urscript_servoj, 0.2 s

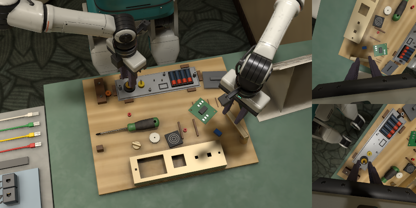R joints 112 25 -115 120 -80 67 -31, 350 -74 875, 1 1 -100, 87 49 1, 31. L joints 104 31 -107 75 -76 84 -15, 554 205 915, -1 0 -100, -83 -56 1, 34. Torso joints 321. Base. Camera 957 -140 1904, -43 12 -89, 21 98 3
servoj([1.9488, 0.4308, -2.0014, 2.0882, -1.3942, 1.1724, -0.5336]) # right
rq_move(194) # right
servoj([1.8070, 0.5485, -1.8752, 1.3095, -1.3240, 1.4586, -0.2616]) # left
rq_move(187) # left
set_torso([0.321])
set_base([0.000, 0.000, 0.0000])

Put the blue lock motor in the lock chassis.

servoj([2.0008, 0.5261, -1.9547, 2.1030, -1.3020, 1.2180, -0.5389]) # right
rq_move(204) # right
servoj([1.7518, 0.4808, -1.8828, 1.2616, -1.3499, 1.4100, -0.2323]) # left
